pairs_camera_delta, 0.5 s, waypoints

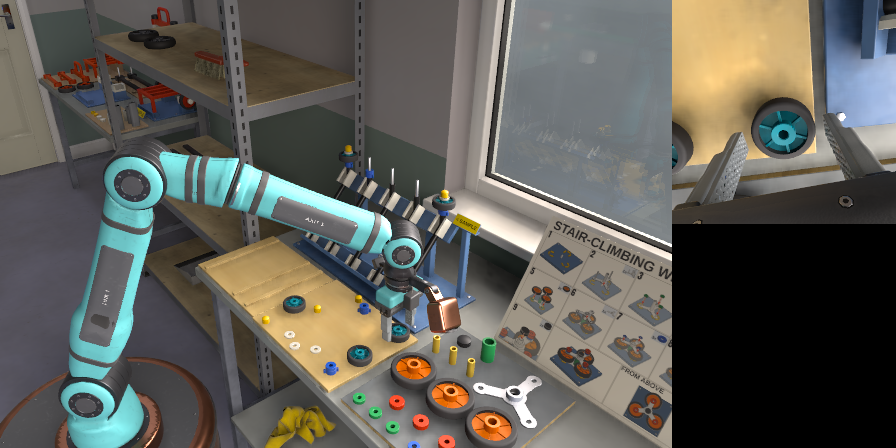R 143 238 1379, 2 87 49, 72 -36 59, 69. Base. Camera 924, -2 -87 -49

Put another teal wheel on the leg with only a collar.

position x=+0 y=+12 z=+7 rotation rx=+0.0 ry=-0.1 rz=+0.2 | base forward=+0 left=+0 turn_left=+0.0
